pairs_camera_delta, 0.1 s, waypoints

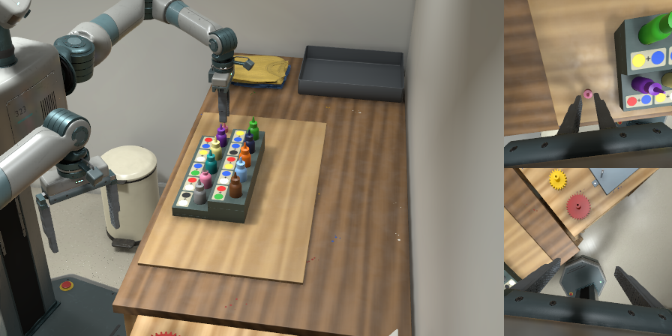R -355 139 1474, 0 82 57, -83 32 -46, 128. L -89 -169 2228, 0 82 58, -16 57 -81, 28. Base. Camera 1211, 0 -82 -57

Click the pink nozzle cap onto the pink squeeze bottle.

R: position x=+0 y=+0 z=+0 rotation rx=+0.1 ry=+0.0 rz=+0.0 | L: position x=+0 y=+20 z=+14 rotation rx=-0.3 ry=+0.2 rz=-0.1 | base forward=+0 left=+0 turn_left=+0.0
